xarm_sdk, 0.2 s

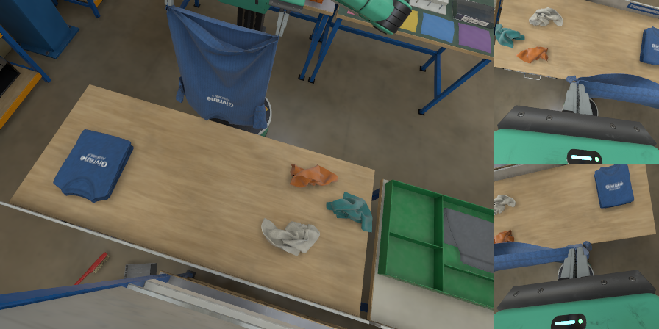R 440 -188 1484, 44 1 -90, 0 -100 -1, 3. L 439 222 1483, 44 1 -90, 1 -100 0, 3. Base. Camera 1219 276 2123, -38 -4 -93, -28 96 8
right.set_servo_cartesian([439.8, -188.0, 1484.2, -179.6, -25.8, 0.1])
right.set_gripper_position(24)
left.set_servo_cartesian([438.7, 222.5, 1482.7, -179.7, -26.2, 0.2])
left.set_gripper_position(20)
base.move(0.0, 0.0, 0.0)

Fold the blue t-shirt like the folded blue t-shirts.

right.set_servo_cartesian([440.2, -188.2, 1460.2, -179.7, -25.8, 0.0])
right.set_gripper_position(43)
left.set_servo_cartesian([439.6, 222.8, 1458.6, -179.7, -26.2, 0.2])
left.set_gripper_position(41)
base.move(-0.1, 0.0, 0.0)
